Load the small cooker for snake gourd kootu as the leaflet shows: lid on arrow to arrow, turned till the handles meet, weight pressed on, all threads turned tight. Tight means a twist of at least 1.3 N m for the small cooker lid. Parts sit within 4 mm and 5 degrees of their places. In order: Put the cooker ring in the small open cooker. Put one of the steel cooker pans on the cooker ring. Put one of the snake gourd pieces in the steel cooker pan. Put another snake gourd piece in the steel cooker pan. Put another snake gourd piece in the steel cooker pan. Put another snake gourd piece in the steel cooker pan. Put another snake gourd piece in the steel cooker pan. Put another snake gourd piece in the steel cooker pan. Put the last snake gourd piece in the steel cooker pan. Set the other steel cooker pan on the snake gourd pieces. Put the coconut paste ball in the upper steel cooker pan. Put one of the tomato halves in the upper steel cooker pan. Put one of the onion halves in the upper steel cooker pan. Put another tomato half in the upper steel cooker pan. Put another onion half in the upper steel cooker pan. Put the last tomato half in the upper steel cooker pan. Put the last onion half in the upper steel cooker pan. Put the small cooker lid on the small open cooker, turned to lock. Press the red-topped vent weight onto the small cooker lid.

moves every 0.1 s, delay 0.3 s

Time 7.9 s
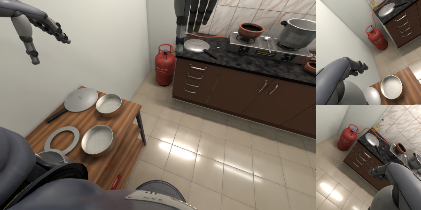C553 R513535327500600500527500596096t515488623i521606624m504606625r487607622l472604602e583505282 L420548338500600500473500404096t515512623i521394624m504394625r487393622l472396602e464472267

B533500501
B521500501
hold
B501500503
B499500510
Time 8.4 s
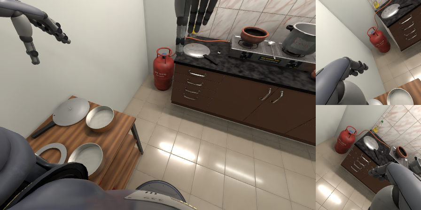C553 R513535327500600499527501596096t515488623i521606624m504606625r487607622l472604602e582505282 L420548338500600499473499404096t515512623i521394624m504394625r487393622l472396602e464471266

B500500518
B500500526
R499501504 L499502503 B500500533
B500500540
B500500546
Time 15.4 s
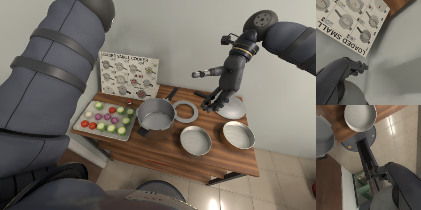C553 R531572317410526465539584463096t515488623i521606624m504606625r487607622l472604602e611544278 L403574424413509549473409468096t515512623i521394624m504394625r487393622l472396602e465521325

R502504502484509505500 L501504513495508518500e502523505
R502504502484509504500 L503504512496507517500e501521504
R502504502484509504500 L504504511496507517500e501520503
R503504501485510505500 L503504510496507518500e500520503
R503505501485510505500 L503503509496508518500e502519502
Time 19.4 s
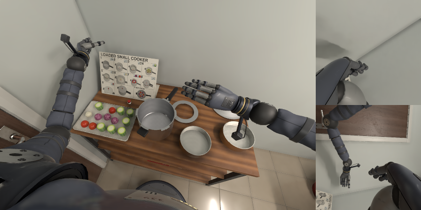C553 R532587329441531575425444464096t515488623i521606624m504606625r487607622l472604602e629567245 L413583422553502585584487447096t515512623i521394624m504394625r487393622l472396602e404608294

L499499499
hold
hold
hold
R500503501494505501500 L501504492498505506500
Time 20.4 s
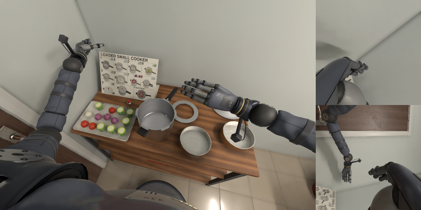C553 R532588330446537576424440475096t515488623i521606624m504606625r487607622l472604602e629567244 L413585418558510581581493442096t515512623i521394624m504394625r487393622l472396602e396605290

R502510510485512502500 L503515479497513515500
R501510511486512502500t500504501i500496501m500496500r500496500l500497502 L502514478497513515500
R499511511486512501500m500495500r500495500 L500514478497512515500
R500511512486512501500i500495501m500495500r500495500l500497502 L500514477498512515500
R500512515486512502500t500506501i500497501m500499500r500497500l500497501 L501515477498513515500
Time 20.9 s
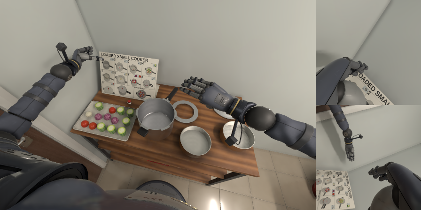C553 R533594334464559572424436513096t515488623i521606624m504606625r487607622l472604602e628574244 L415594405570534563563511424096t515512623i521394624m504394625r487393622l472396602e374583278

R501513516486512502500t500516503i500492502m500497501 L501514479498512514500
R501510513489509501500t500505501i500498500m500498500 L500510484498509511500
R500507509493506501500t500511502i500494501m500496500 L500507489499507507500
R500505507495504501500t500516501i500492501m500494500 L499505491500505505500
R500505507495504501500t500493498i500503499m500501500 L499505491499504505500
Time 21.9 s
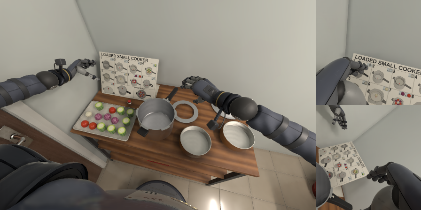C553 R533604345479581555437446556081t515501626i521596626m504598626r488600622l472599605e621583254 L414605388567563539531525408096t515512623i521394624m504394625r487393622l472396602e366555276

R500504504497503500500 L500502494500503504500e497504495
R500505504497502500500 L499504493499503504500e497504495
R500502506497502500500 L499501494500503504500e498500496
R500504505496503500500 L500504494500503504500
R500505506495503501500 L500504494500504504500
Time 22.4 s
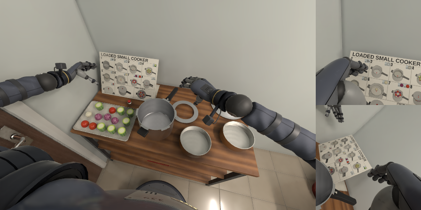C553 R533607347482585550441450563090t515494624i521599625m504599626r488600622l472599605e618585257 L415608385566567535523526406096t515512623i521394624m504394625r487393622l472396602e365554275

R501510511492505501500 L499507489499506507500
R500515517489507502500 L498510483498509511500
R500520521486509502500 L498513479498511514500
R501522522484509502500 L497515478499512514500e497507488
R503525522484509503500 L497515478499513514500e498510486
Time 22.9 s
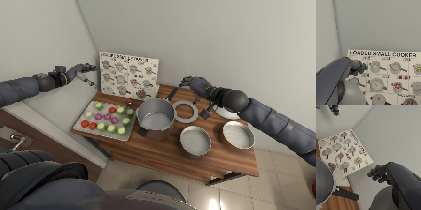C553 R534612352484590541446457573090t515494625i521599625m504599626r488600622l472599605e614585263 L414611380561575528511527404096t515512623i521394624m504394625r487393622l472396602e364555272

R505526522484509503500 L498514479498513515500e499512489
R508528521484509504500 L498514479498513515500e499510489
R511529520485510505500 L498515479498513515500e499510489
R512533518486510505500 L498515479498513515500e500512491
R512537515488509505500 L498514480498512515500e501514492
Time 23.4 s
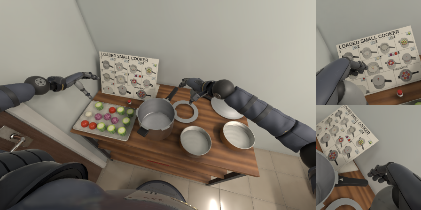C553 R535623362483597518460477589090t515494625i521599625m504599626r488600622l472599605e607585272 L412618369545588515485524404096t515512623i521394624m504394625r487393622l472396602e364558266

R510543511492506504500 L498514481498512515500e501512492
R507548506 L498515481498512515500e502514494
R503547503 L498513483498511514500e502513494
R501540501 L498511485499510512500e502511495
R500529500 L499509489499508509500e501506497
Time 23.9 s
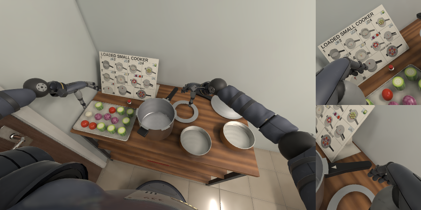C553 R540642370475597497476497597090t515494625i521599625m504599626r488600622l472599605e597589278 L410627357521598504458513410096t515512623i521394624m504394625r487393622l472396602e364565261

R500520499 L500507492499505506500
R501510500 L500503496499503504500
R500504500 L500501498
hold
hold
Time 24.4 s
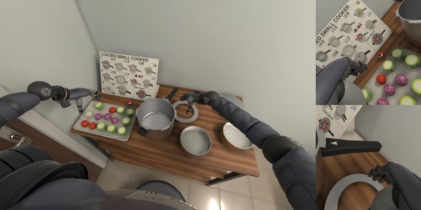C553 R541661371475597497476497597090t515494625i521599625m504599626r488600622l472599605e591596278 L408633350501600500442501418096t515512623i521394624m504394625r487393622l472396602e364569259

hold
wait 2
R501500501 L501500501
hold
L501500500
R501500500
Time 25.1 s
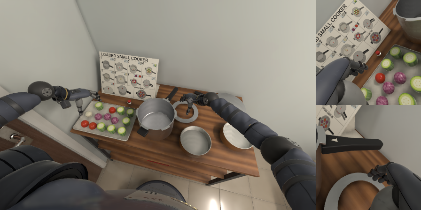C553 R541663371475597498476496597090t515494625i521599625m504599626r488600622l472599605e590596278 L408633350500600500442500419096t515512623i521394624m504394625r487393622l472396602e364569259

hold
R501501500
R500506500
R500512500
R500521500
R501526500
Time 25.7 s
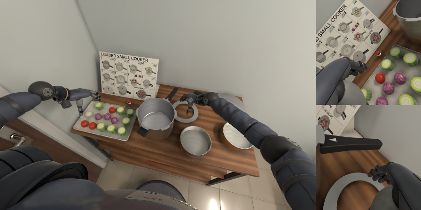C553 R541663371475597498476496597090t515494625i521599625m504599626r488600622l472599605e590596278 L409633350500600500442500419096t515512623i521394624m504394625r487393622l472396602e364569260

R500525499
R500520500501500499500 L500500500
R500514500
R500510500t500494499i500506499m500507500r500506500l500505498
R501505500500500500500
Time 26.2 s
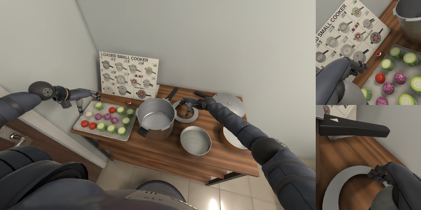C553 R541673371475597497476497597090t515494625i521599625m504599626r488600622l472599605e584600278 L409633350500600500442500419096t515512623i521394624m504394625r487393622l472396602e364569259

R501505499i500505499m500509500r500505500l500504498
Rt500496499m499507500
Rt500495499r499503499
Rt500494498i500502499r499504499
Rm499504499
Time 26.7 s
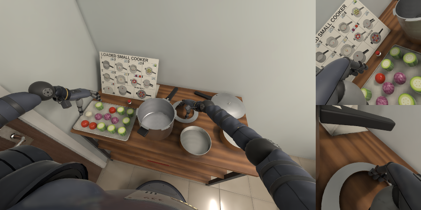C553 R542677372476597499476495597096t515491624i521604625m505605625r488604622l472604602e581602279 L409633350500600500442500419096t515512623i521394624m504394625r487393622l472396602e364569260

Rt500493497i500502499r499505499
R500502499t500492497m499505499
R499500499i500502499
R500499499t500490497r499505498
R501498499i501502499
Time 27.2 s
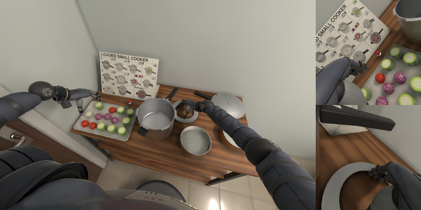C553 R541677372476597499476495597096t515492624i521605624m504606625r488605622l472603603e581602279 L409633350500600500442500419096t515512623i521394624m504394625r487393622l472396602e364569260

R502494500t501488496i501500500r499505498
R502489500i501499501
R507481498t502487495i501497501m499503499
R514472496t503486495i501495501r499506498e527488495
R521465495t503486495i500497501
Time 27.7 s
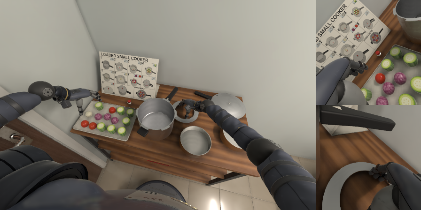C553 R541676371476597498476496597096t514492624i521606623m504607625r488606622l472603603e582601278 L408633350500600500442500419096t515512623i521394624m504394625r487393622l472396602e364569259

R521461495t503486495i500502500r498508498
R515458496i499504500m500505500r498509497
R507455498t504485494i500503499
R501455499i500503499r499510497
R499454500t504484494e514480502
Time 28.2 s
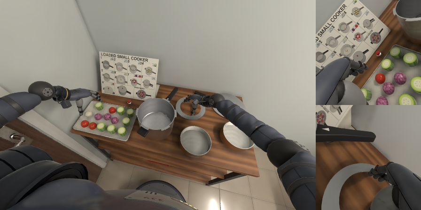C553 R549661369476597498476496597096t514490624i522602625m503605625r488604622l472603603e595595275 L408633350500600500442500419096t515512623i521394624m504394625r487393622l472396602e364569259

R493457497500499500500r498511496e511481503
R484461493500498500500m500506498r498512496e507484503
R474469489500496500500t504483493
R466479485499495500500t504482493m501506498r498513495
R460489483499495501500i500502499m501506498r498513495
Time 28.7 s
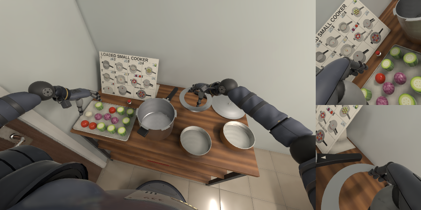C553 R550637368476597498476496597096t515490624i521604625m504605626r488604623l472603603e604586274 L408633350500600500442500419096t515512623i521394624m504394625r487393622l472396602e364569259

R458495483500495500500t503481492r498514495
R458500482500494500500r497514495
R458503482500494500500t504480492m500507499r497515495
R459505482500494500500i500503499
R459505482500494500500t505479491r497516494
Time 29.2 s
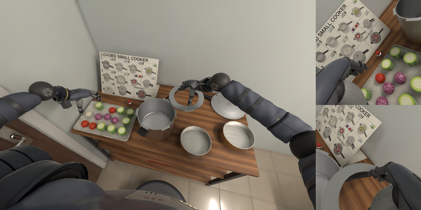C553 R532627360476597496468496595096t515491624i521603625m504606625r488604622l472603603e602584277 L408633350500600500442500419096t515512623i521394624m504394625r487393622l472396602e364569260

R458505482500495501500r496515494e483506509
R459505482500495500500t505478490r496516494
R463504484500495500500t505478490
R468503486500496500500r496517493
R477503490500497500500t505477490
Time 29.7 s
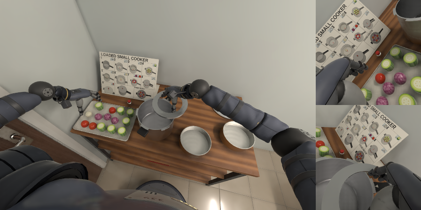C553 R509630351477597493458496591096t514491624i521604625m504606625r488605622l472603603e594588281 L408633350500600500442500419096t515512623i521394624m504394625r487393622l472396602e364569260

R486502493500498500500m501507498r496518493
R493501497t505476489
Rr496519492
Rr495519492
Rt506476489
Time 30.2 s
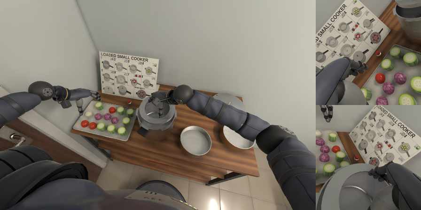C553 R494631344478597492452496588096t515491624i521604625m504606625r488604622l472603603e586591284 L409633350500600500442500419096t515512623i521394624m504394625r487393622l472396602e364569259

Rt507476489i500502499m501508499r495520492
Rt507475489r495520491
R500501499r495521491
R500507499i500503499
R500515500500499500500t506474488m501507498
R500522500t506473488r494521491
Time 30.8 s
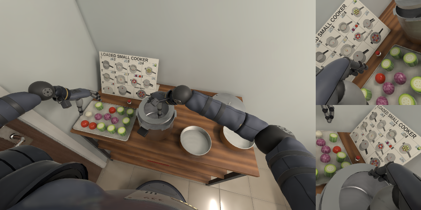C553 R493631344477597492452496588096t515491624i521603625m504606626r488605622l472603603e585591284 L408633350500600500442500419096t515512623i521394624m504394625r487393622l472396602e364569259

R499529500500499498500
R499537500500500495500r494522490
R498542500501500494500t506472487e487511498
R499544500502500493500r494522490e485511498
R499542500502499493500
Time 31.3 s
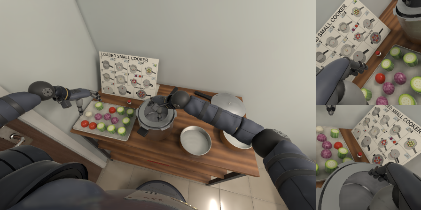C553 R493643344480598491451497587096t515492624i521605624m504607625r488605622l472603603e582596282 L408633350500600500442500419096t515512623i521394624m504394625r487393622l472396602e364569259

R499538499501499494500t506472486r494523490
R499531500501500495500
R499522500501500497500t507472486m501506499r494523489
R500515500501500498500r493523489
R500512499r493524489
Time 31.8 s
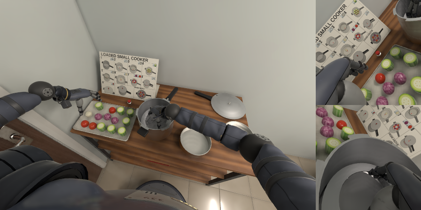C553 R493664344491599493450502587096t515492624i521605624m504607625r488605622l472603603e575601281 L408633350500600500442500419096t515512623i521394624m504394625r487393622l472396602e364569259

R500510499t508473487
R501510500t507473487r494525488
R501510500t507474487r494525488
R501508500t504480492i500498501m501502499r497518492l500499501
R501507499t501498499i500496501m500498500r501504498
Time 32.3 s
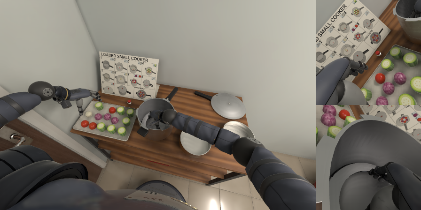C553 R492672345493600494450501587096t515492624i521606624m504607625r487605622l472603603e571604280 L408633350500600500442500419096t515512623i521394624m504394625r487393622l472396602e364569260

Rt500510502i500492502m500495500r502500499
Rt500521503i499488503m499492501r502498500
Rt499497499i500497501m500497500
Ri500498501
Ri500499501m500501500
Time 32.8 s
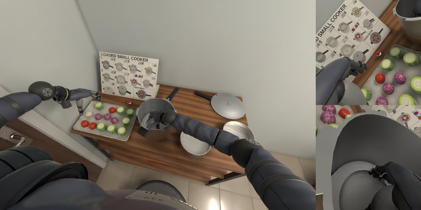C553 R493674345492600495450501587096t516493625i521606624m504606625r486605622l472602604e571605279 L408633350500600500442500419096t515512623i521394624m504394625r487393622l472396602e364569260

Rt500494499
Ri500496501
hold
hold
hold
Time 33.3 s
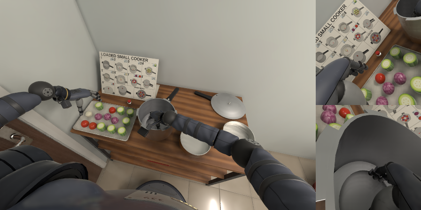C553 R492674345493600495450501587096t515491624i521604625m504603625r488604622l472602604e570605279 L408633350500600500442500419096t515512623i521394624m504394625r487393622l472396602e364569260

hold
R502502499i500501500r500501499
R503502499
R504502499i500502499
R505502499
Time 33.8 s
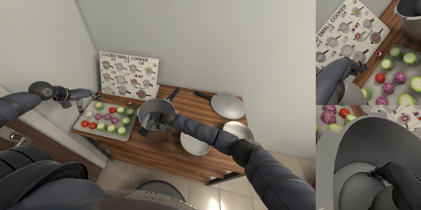C553 R492674345493600495450501587096t515491624i521600626m504603626r488603622l472602604e571605280 L408633350500600500442500419096t515512623i521394624m504394625r487393622l472396602e364569260

R505501500
R504500500
hold
hold
Rt499501500
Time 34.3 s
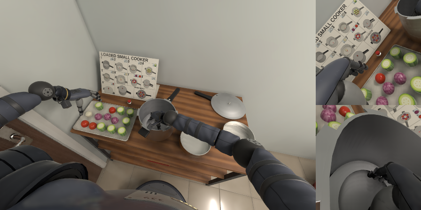C553 R494674344494600494450502587095t516490624i521598626m504603626r488604621l472602604e572605279 L408633350500600500442500419096t515512623i521394624m504394625r487393622l472396602e364569259

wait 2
R501500501
hold
R502500501
R502500501
hold
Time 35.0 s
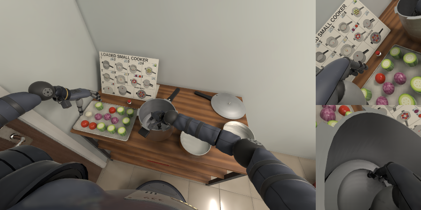C553 R495674344494600494450502587094t515491624i521598627m504603626r488604621l472602604e572605279 L408633350500600500442500419096t515512623i521394624m504394625r487393622l472396602e364569260

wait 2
R500499499t500503501r500497500l500498501
R500497499t500512502i500501500m500498500
R501493500t500502501i500503499m500497500l501500500
R501487500t500508501i500501500m500498500l500499500e505494504
R500479500t501518501i500494501m500495500e508490506
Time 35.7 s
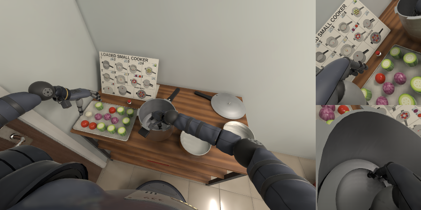C553 R495674344494600494450502587093t515493624i521598627m504603626r488602621l472601604e573604279 L408633350500600500442500419096t515512623i521394624m504394625r487393622l472396602e364569259

R500470500t501532500i500487502m500492500
R500459500t500490499i500504499m500501500
R500450500i500508498
R501446500
R500448500m500501500e509477512
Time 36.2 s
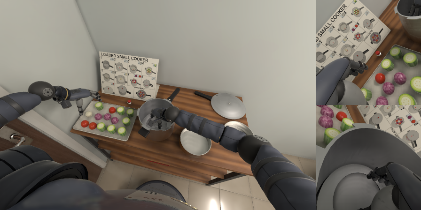C553 R495665344494600494450502587065t516514627i521592628m504596626r488601621l472599604e576601281 L408633350500600500442500419096t515512623i521394624m504394625r487393622l472396602e364569259

R500456500e506479511
R500465500e504484508
R500476500e502489506
R500486501
R500494500
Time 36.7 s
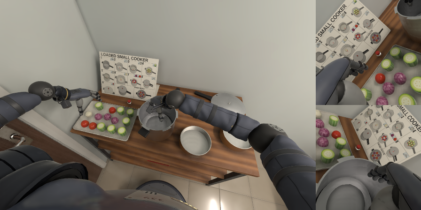C553 R495639345494600494450502587091t515494625i521600626m504600626r488601621l472600604e581591286 L408633350500600500442500419096t515512623i521394624m504394625r487393622l472396602e364569260

hold
hold
hold
R500505500t500504500i500496500m500496500r500494501l500495503
R499512499500501500500
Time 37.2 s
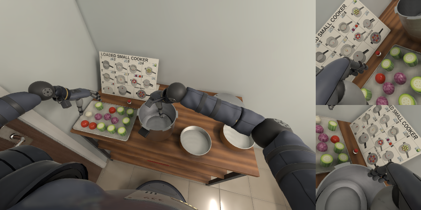C553 R495631345494600494450502587091t515494625i521600626m504600626r488601621l472600604e582587288 L408633350500600500442500419096t515512623i521394624m504394625r487393622l472396602e364569259

R498524498m500496500r500494500
R498534498t500503500i500497500m500497500
R499543499t500506501i500498500m500499500
R500547500t501524501i500488501m500494500
R500548500t500503500i500499500m500499500e491517491
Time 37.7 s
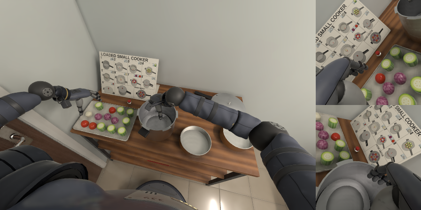C553 R495639344494600494451502587083t515498625i521596626m504596626r488594622l472595607e581590287 L408633350500600500442500419096t515512623i521394624m504394625r487393622l472396602e364569260

R500546499t501518499i500491500m500494499e490515492
R500539500t499488499i500505499m500502500e491513493
R500532500m500502500
R500524500t499486499
R501518499
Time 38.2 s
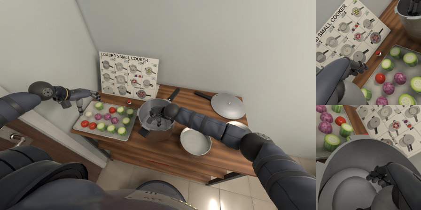C553 R494665344494600494451503587059t516514626i521587626m504590625r488594621l472595607e575601281 L408633350500600500442500419096t515512623i521394624m504394625r487393622l472396602e364569259

R501513499
R500510500t500494500i500506500m500505500r500505500l500504498
R499506500t501487499i500513499m500513500r500513500l500509495
R500503500
R501500500m500509500
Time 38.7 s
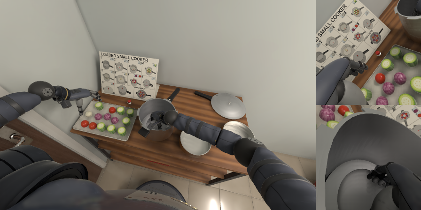C553 R494675344494600494451502587080t515499625i521594626m504594625r488595621l472595607e572604280 L408633350500600500442500419096t515512623i521394624m504394625r487393622l472396602e364569259

Rt500496499m500505500l499505497
Rt500495499m500501500r499504499
R500501500r499505499
R500501499t501494498
R501501498t501493498m500500499r499506499
Rt502492498
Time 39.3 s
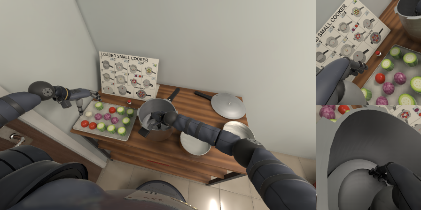C553 R494675344494600494451502587096t514491624i521606624m504607626r488604622l472601604e572605279 L408633350500600500442500419096t515512623i521394624m504394625r487393622l472396602e364569259

Rr499506498
Rt503494498i500497501m500496500r499503498l500501499
hold
hold
hold
R501500500
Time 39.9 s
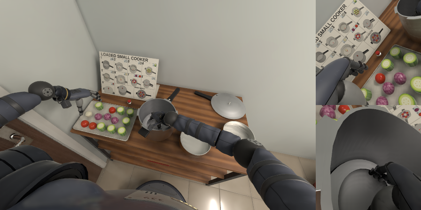C553 R495675344494600494451502587096t514491624i521605624m504606625r488603622l473600604e572605279 L408633350500600500442500419096t515512623i521394624m504394625r487393622l472396602e364569260

Rm500499501r499505498
R502500501
R503500501r499506498
R503501501
R502501501m499499500r499506499
Rt503495498
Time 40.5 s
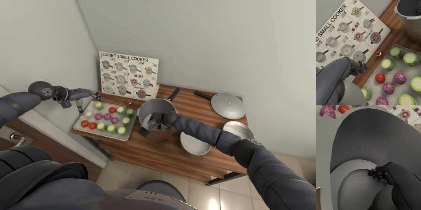C553 R495675344494600494451502587096t516491624i521603625m505603625r488602621l473599605e573605279 L408633350500600500442500419096t515512623i521394624m504394625r487393622l472396602e364569260

Rt502495498
hold
hold
R501499500t503500501i500497500m499496500r500499500l499501499
R501497500
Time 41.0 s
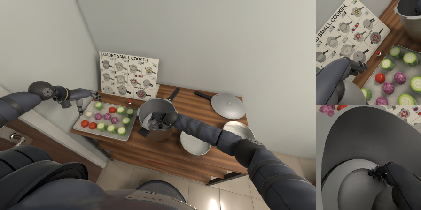C553 R496675344494600494451502587096t516491623i521603625m504603625r487603622l473599605e573605279 L408633350500600500442500419096t515512623i521394624m504394625r487393622l472396602e364569260

R500493500t503501501m500496500r500499500
R500487500t498502500m500499500r500499500
R500478500t496502500m500501500r500498500
R500470500m500501500
R500459500e512483509
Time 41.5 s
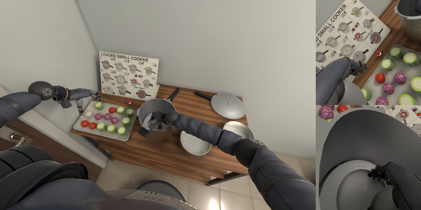C553 R496673344494600494451502587093t519492624i521600625m504599625r487602622l473596606e573604279 L408633350500600500442500419096t515512623i521394624m504394625r487393622l472396602e364569259

R500450500e513478512
R500446501
R499448500
R500456499
R500465500
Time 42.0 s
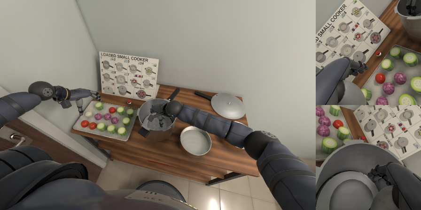C553 R496653344494600494451502587091t515494624i521600625m504600625r488600622l473596606e579597283 L408633350500600500442500419096t515512623i521394624m504394625r487393622l472396602e364569259

R500476500
R500486500
R500494500
R500498500
hold
